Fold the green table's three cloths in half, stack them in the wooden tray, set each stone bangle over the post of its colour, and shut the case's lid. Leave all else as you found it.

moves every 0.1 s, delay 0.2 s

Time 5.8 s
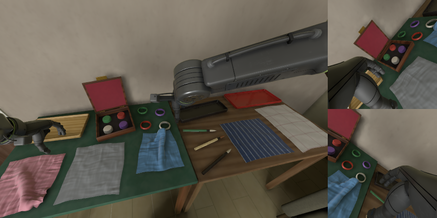C541 R510577333500600500499500600057t513505605i520573606m505575605r492534555l482533550e580508290 L409591313499600499500499400057t513495605i520427606m505425605r492466556l482467550e377523227 E500541

R513531502 L540521515r500500501l500500501e507629547
R514534502 L545523515e518593551
R516538503 L555526518501500500500e523551560
R518542503 L562528521e524519566
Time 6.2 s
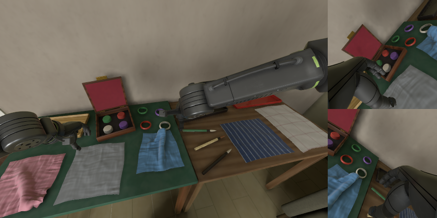C541 R515589334500600501499499600053t513507605i520573606m505573605r492534556l482533550e582513293 L425599320500600500500500400053t513493605i520427606m505427605r492466555l482467550e371560243 E500541

R518544504e514538513 L563529523e527502568
R518545503501500500500e517545512 L561531522e531495566
R518545503e521551510 L560531521e535496563
R518544503e517546507 L558531520e540498559
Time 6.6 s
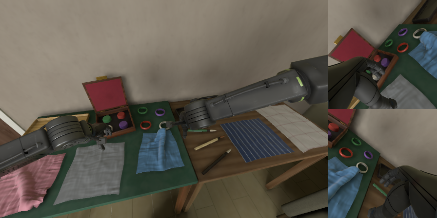C541 R520602336500600501499499600056t513505605i520574606m505574605r492534556l482533550e585521296 L443608327501600501501501400056t513495605i520426606m505427605r492466556l482467550e378573263 E500541

R517541503e515543504 L555529519501500500500e542497554
R513534502e513536502 L545524516e537495543
R510525501e510529500 L534517512501500500500e529493532
R506515500 L520510507e518494519
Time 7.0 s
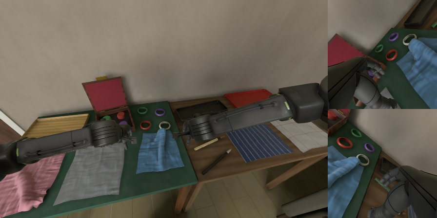C542 R525616337500600501499499600056t513505605i520574606m505574605r492534556l482533550e590536299 L461618334500600501501501400056t513495605i520426606m505427605r492466556l482467550e390573282 E500541

hold
R501502499
L501500499
hold
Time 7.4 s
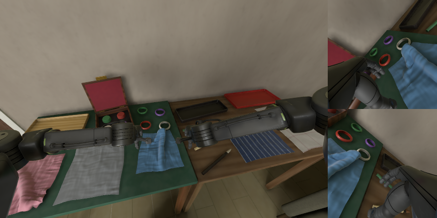C542 R527623337500600501499499600056t513505605i520574606m505574605r492534556l482533550e593543299 L470623337500600502501502400056t513495605i520426606m505427605r492466556l482467550e397571290 E500541

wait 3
L500499498
R500498498
L500499498
hold
hold
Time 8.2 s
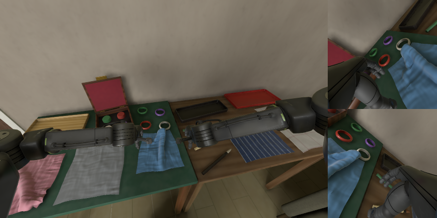C542 R528623337500600501499499600056t513505605i520574606m505574605r492534556l482533550e593543299 L470623337500600502501502400056t513495605i520426606m505427605r492466556l482467550e398571290 E500541

R495504502500498500500 L501504500
R489510506500495500500 L502510502e504498504
R479520512500491500500 L503520505e507499506
R470529517500487500500 L504528508e510503507
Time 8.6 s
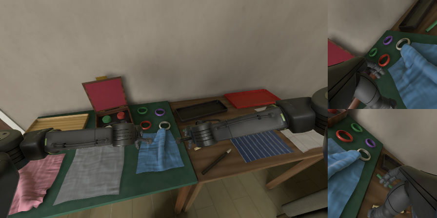C542 R527623338500600501498499600056t513505605i520574606m505574605r492534556l482533550e593543299 L470623337500600502501502400056t513495605i520426606m505427605r492466556l482467550e398571291 E500541

R464536519500485500500 L505535509499501500500
R463540520500485500500 L506539509
R469540516500487501500 L504539507
R478537511500491501500e477528509 L504537504
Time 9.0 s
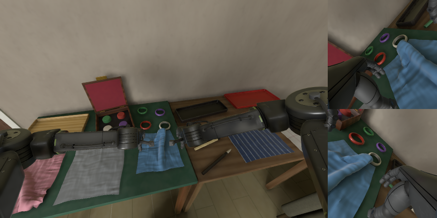C542 R518633343501600501485499599056t513505605i520574606m505574605r492534556l482533550e585548304 L472633340500600501500501400056t513495605i520426606m505427605r492466556l482467550e400572292 E500541

R488531505501494501500e485522505 L502531502
R495524501 L501524500
R499516500 L500516499
R499510499 L500509499
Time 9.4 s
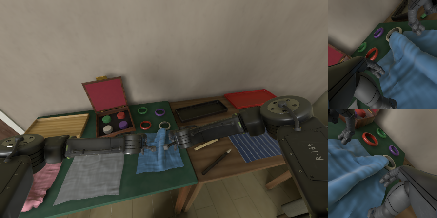C542 R511644347500600501475499597056t513505605i520574606m505574605r492534556l482533550e577556307 L473644341500600500500500400056t513495605i520426606m505426605r492466556l482467550e404578293 E500541

hold
L501502499
hold
hold
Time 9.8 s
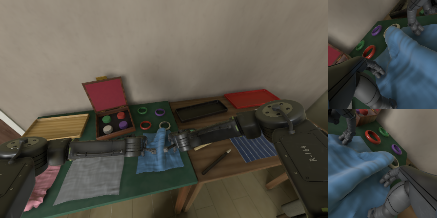C542 R510648347500600501474499597056t512505605i520574606m505574605r492534556l482533550e576560307 L473648342500600501500501400056t513495605i520426606m505426605r492466556l482467550e405580292 E500541

R500503502t500503500i500499500m500497500 L500502502t500498500i500502500m500503500
R499504505t500508500i500493500m500492500e498508500 L500504505t500492500i500507500m500508500
R499504507t500512500i500489500m500488500e500510499 L500504507t500488500i500511500m500512500
R498504508t501501500i500489500m501488500e499513499 L500504509t500497500i500511500m500512500
R498504509i500489500m501488500 L500505509t501500500i500511500m500512500
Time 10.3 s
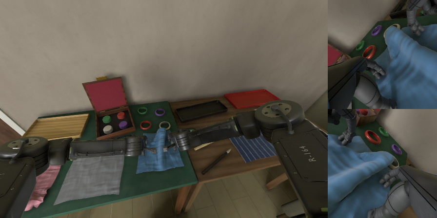C541 R510648348500600501474499597054t512504604i520571606m505570605r492534556l482533550e576560308 L473648343500600501500501400054t512496604i520429606m505429605r492466556l482467550e405580293 E500541

R498505509i500487500m500502500 L500505509i500513500m500512500
R498505508t501510500i500496499m500497499r500500499 L500505508t501498500i500507500m501507500
R498505508t502529497i499490497m500491497r500500498l501500498 L500505507t501480499i500507498m500506498r500500498l501500499
R499504508t503544489i498485494m499481493r500500497 L500505507t502462492i499513495m500512494l501500498
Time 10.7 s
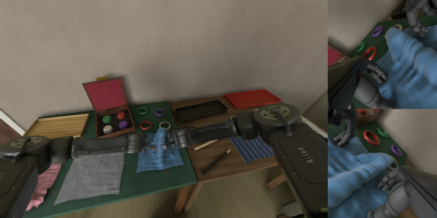C541 R509648352499600502474498597044t512503604i520558606m505562605r492534556l482533550e576563308 L473648346500600502500502400042t512497604i519442606m505442605r492466556l482467550e406580294 E500541

R499504510t505549486i498484494m499482493 L500504509t504451485i498518493m499516492r500500497
Rt505544483i498486494m499486494r500500498l500500498 Lt505453484i498515494l501500498
Rt503521489i498487496m500488497r500500498 Lt504470485i498514495m499512496r500500498l501500498
Rr500500498l500500498 Lt504476488m500511497r500500498
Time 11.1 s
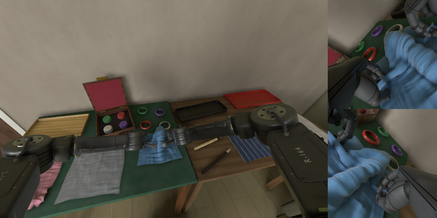C541 R509649354500600501474499597000t514535599i518545601m504545599r492534553l483533548e574563309 L473649349500600500500500400000t513468600i518456601m505455599r492466554l482467549e407580295 E500541

Rt504522488i499485495m500490497r500500498l501500498 Lt504475487i498515495r500500498l500500498
Rt505524487i501484494m499489496r500500498 Lt504474486i498516494m502511496r500500498l500500498
Rt503521490i500486495m499491497r500500498l500500498 Lt503477489i498515495m502509496r500500498
R499501498t501515494i497489497m499493498r500500498 Lt502483493i498512497m502507498r500500498l500500498
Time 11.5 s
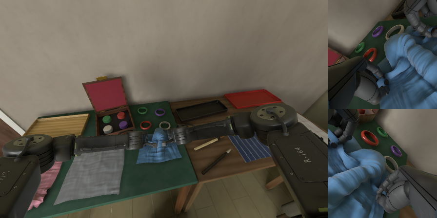C541 R509648355500600501474498597000t514534601i518544603m505542601r492534551l483533546e574563308 L473648349500600501500501400000t513468601i519456603m502459601r492466551l483467546e407580295 E500541

R499500498t500515494r500501498l500500498 L499500499t502483494r500500498
R498499498t500515495i496490497m498493498l500501499 L499499499t502483494r500499498l500499498
R499499498l500501499 Lm498507497
R500498498t501515495r499501499 L500499498t501483494i498511496m498507497
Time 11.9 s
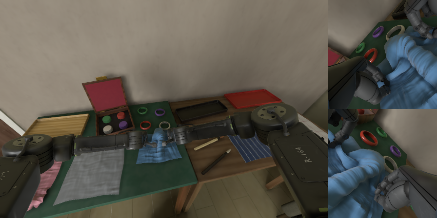C541 R509648355499600502474498597000t514532602i519541604m505540602r492534549l482533544e574563308 L473648349500600501500501400000t513471603i519458605m506460603r492467549l482467544e407580295 E500541

R501497498t501515494i499490496l500501499 L500497498i498510496r500499499l500499499
R501493499 L500494498e499494502
R500487499t501515494r500501499 L500487499m499507497
R500482499m501495498 L500482499r499499499
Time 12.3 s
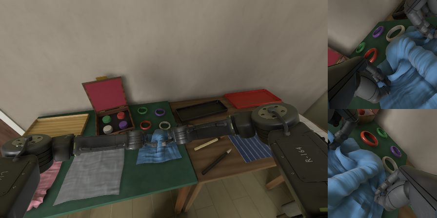C542 R509648354500600501474499597000t514531603i519541605m503539603r491535548l482535543e574562308 L473647349500600501500501400000t513470603i521460605m506460603r492465548l482466543e407580294 E500541

R500482498 L500481499t502484494
R501485499 L500485499
Rm500494497e499492501 L500491499r500499500
R500495499
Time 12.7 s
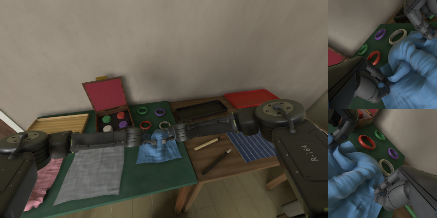C542 R509642354500600501474499597000t514531603i520541605m504539604r492536547l482535543e575559308 L473642349500600501500501400000t513470603i520460605m503461604r491464547l482465543e406577295 E500541

hold
R500499499
hold
R501499499 L500499499
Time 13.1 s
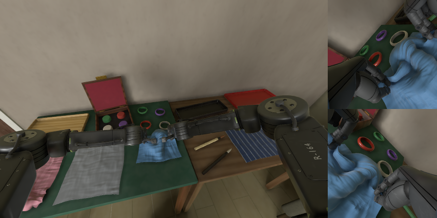C542 R509640354500600501474499597000t514531603i520541605m502538603r492536547l482535543e575557308 L473640349500600501500501400000t513470603i520460605m503461604r491464547l482465543e406576295 E500541

R502497499500502500500 L499496499501498500500
R504493500501505500500 L497492499501495500500
R506483501503508500500 L494483500503491500500
R509473503505509501500 L492473501505488501500e498491501
R510460506508508501500 L492460504508490501500e497478504
R511450510510506502500 L493450508511493501500e497464507
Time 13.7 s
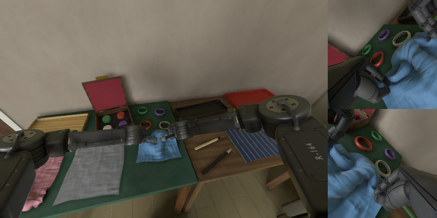C542 R510638354500600502478498598000t514531603i520541605m502538603r492536547l482535543e576556307 L472638349500600502504502400000t513470603i520460605m503461604r491464547l482465543e405575295 E500541

R511446515512504502500 L495446514513497501500e498457508
R510447520513503502500 L497447521513500502500e498463506
R509456528514505501500m502496497 L499456534513504501500e503473506
R508467535514508501500 L502467546513507501500
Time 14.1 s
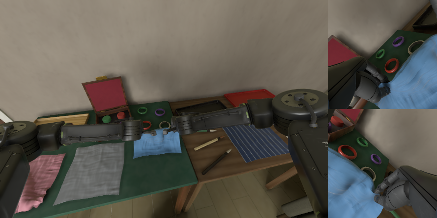C542 R513625358498599512486488598000t514531603i520541605m503538603r492536547l482535543e581550306 L469625352499599512513513402000t513470603i520460605m503461604r491464547l482465543e404567296 E500541

R508477542513510500500m501495497 L504477558513510500500
R508484546513512500500e484506507 L505483565513512500500
R507487547512512500500e478506509 L506487567513512500500
R507489545512512500500e477508509 L506489565512512500500
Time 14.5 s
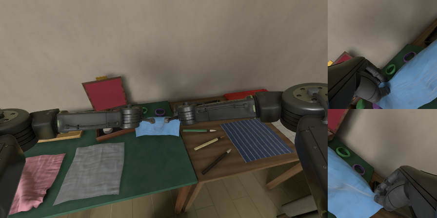C542 R515613369498596527493473596000t514531603i520541605m505539604r492536547l482535543e581546305 L470613365499596526507526404000t513470603i520460605m503461604r491464547l482465543e405559298 E500541

R506491537510510500500e479509508 L505491553510510500500
R504494527508507500500e483508506 L504493539508508500500
R502496516505504500500 L502496523506505500500
hold
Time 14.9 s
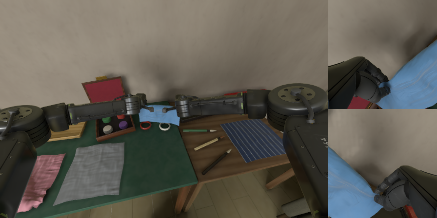C542 R518609384503592538505462592000t514531603i520541605m503538603r492536547l482535543e575548307 L471609386503593538495538407000t513470603i520460605m503461604r491464547l482465543e411560301 E500541

hold
hold
hold
hold
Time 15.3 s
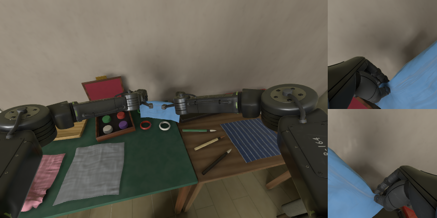C542 R518608388504591542509458590000t514531603i520541605m503538603r492536547l482535543e573549308 L472608393504591542491542410000t513470603i520460605m503461604r491464547l482465543e414560302 E500541

hold
B500502501
B501508503
B502517506
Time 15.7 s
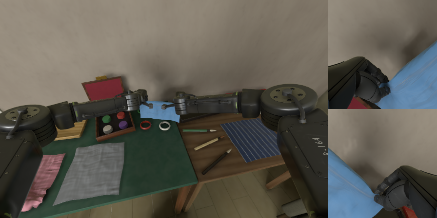C542 R518608388504591542509458590000t514531603i520541605m503538603r492536547l482535543e573549308 L472608393504591542491542410000t513470603i520460605m503461604r491464547l482465543e414561302 E500541

B502527509
B503535511
B503542514
B504548516
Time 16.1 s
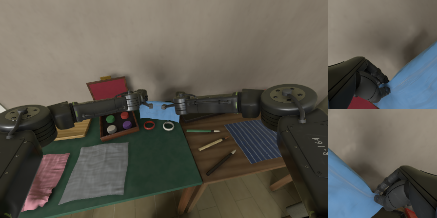C542 R517608388503591542509458590000t514531603i520541605m503538603r492536547l482535543e571549308 L471608393504591542491542410000t513470603i520460605m503461604r491464547l482465543e412561302 E500541

B504554518
B505559520
B505563522
B505566523
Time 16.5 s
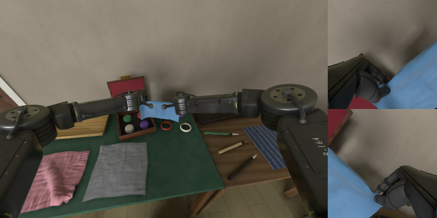C542 R518608388504591542509458590000t514531603i520541605m503538603r492536547l482535543e572549308 L472608393504591542491542410000t513470603i520460605m503461604r491464547l482465543e413561303 E500541

B504569523
B504569523
B505568523
B505567523
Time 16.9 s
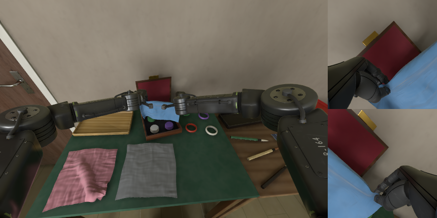C542 R518608388504591542509458590000t514531603i520541605m503538603r492536547l482535543e573549308 L472608393504591542491542410000t513470603i520460605m503461604r491464547l482465543e413560302 E500541

B505564522
B504560521
B504555519
B504550517
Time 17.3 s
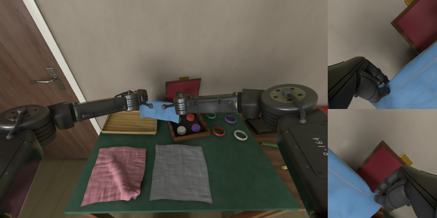C542 R518608388504591542509458590000t514531603i520541605m503538603r492536547l482535543e573549308 L472608393504591542491542410000t513470603i520460605m503461604r491464547l482465543e414561302 E500541

B504543514
B503536512
B502528509
B502520507
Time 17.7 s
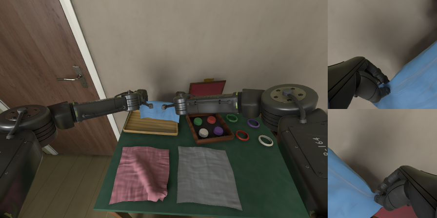C542 R519608388504591542509458590000t514531603i520541605m503538603r492536547l482535543e574549308 L472608393505591542491542410000t513470603i520460605m503461604r491464547l482465543e414561303 E500541

B501511504
hold
hold
hold
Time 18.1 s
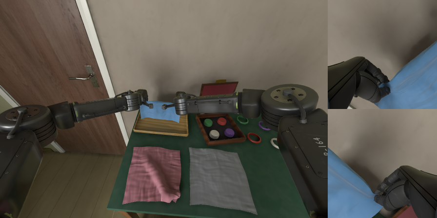C542 R519608388504591542509458590000t514531603i520541605m503538603r492536547l482535543e574549308 L473608393505591542491542410000t513470603i520460605m503461604r491464547l482465543e415561303 E500541

hold
hold
hold
hold
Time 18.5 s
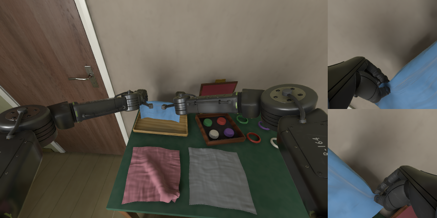C542 R518608388504591542509458590000t514531603i520541605m503538603r492536547l482535543e572549308 L472608393504591542491542410000t513470603i520460605m503461604r491464547l482465543e413561303 E500541

hold
R502499505 L501499505
R502499513 L502499513
R503499526 L503499526
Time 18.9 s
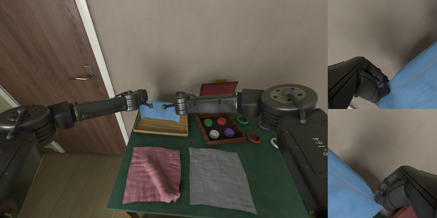C542 R518608388504591542509458590000t514531603i520541605m503538603r492536547l482535543e573549308 L472608393504591542491542410000t513470603i520460605m503461604r491464547l482465543e414561303 E500541

R505500537 L505500537
R505504541501500500500 L506504540
R506509538502500500500e471518506 L505508537502499500500
R504518525503500500500e476521504 L503517525504499500500
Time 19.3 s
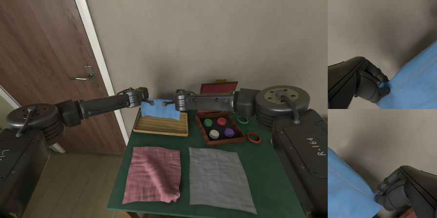C542 R519608395504591542509458590000t514531603i520541605m503538603r492536547l482535543e570551309 L473608400504591542491542410000t513470603i520460605m503461604r491464547l482465543e419561305 E500541

R502525511505500500500e483522502 L502524511505500500500
R500529498506500499500 L500530498506500500500
R499530489507500499500 L499530488506500499500
R498528481507500499500 L498528481507500499500e488526491
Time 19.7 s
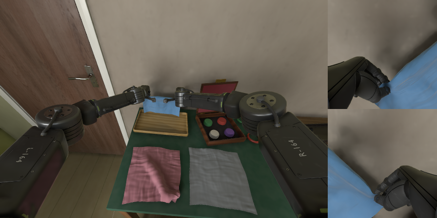C542 R520613405504590544509456590000t514531603i520541605m503538603r492536547l482535543e562556310 L474613410504590544491544411000t513470603i520460605m503461604r491464547l482465543e430565307 E500541

R498525475508500499500 L497525476508500499500e483525489
R498523472508500499500 L497523472508500499500
R498521471508500500500 L497522471508500499500
R497521471508500500500 L497521471508500499500
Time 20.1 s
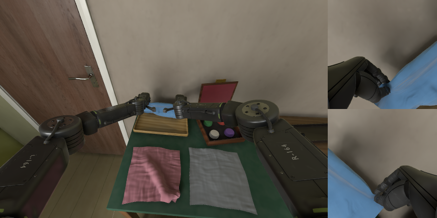C542 R520622401505586550508450586000t514531603i520541605m503538603r492536547l482535543e564563310 L473622406505586550492550414000t513470603i520460605m503461604r491464547l482465543e426573305 E500541

R497521471508500500500 L497521471508500499500
R497521471508500499500e502517496 L498520471508500499500
R497521471508500499500e500517496 L498521471508500499500
R497521471508500499500 L497521471508500499500
